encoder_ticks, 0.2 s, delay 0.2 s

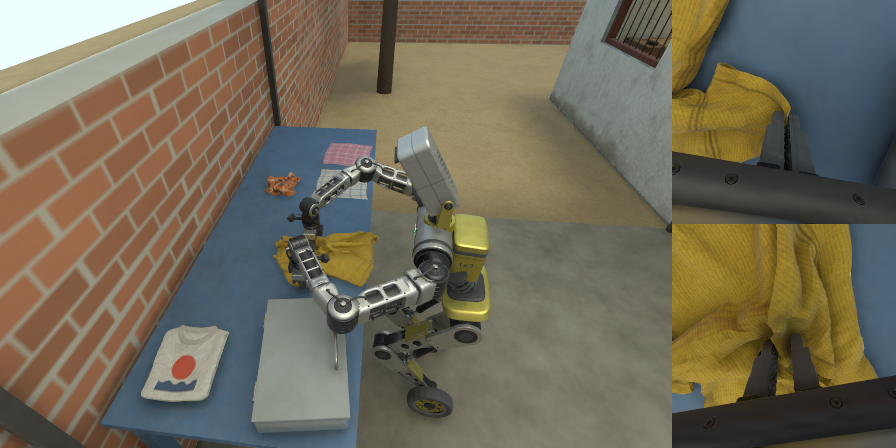R joints 104 8 -108 71 -71 80 52, 505 -13 26, 0 0 -100, 12 -99 0, 15. L joints 91 42 -87 94 92 -91 -121, 480 183 27, 1 -5 -100, -12 99 -5, 3. Torso joints 239. Base. Camera 159 952 1013, 19 -74 -65, -97 -24 -1
3233,2141,816,2853,1236,2957,2635,15,3081,2526,1060,3113,3097,1011,666,3,239,0,0,2048

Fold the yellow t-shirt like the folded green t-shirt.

3262,2164,831,2854,1252,2989,2617,44,3081,2526,1060,3113,3097,1011,666,0,239,0,0,2048
